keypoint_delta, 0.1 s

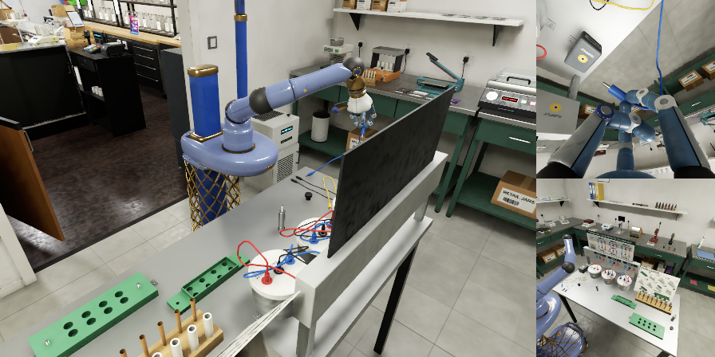R 375 485 1206, 34 92 20, 36 -33 87, 16, tips 0 28 100, 9 4 144, -9 4 144. Base. Camera 794, 1 51 86, 100 -2 0

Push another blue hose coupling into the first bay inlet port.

R527475480527489500507503478t500500500i490500495m510499496 B500500500
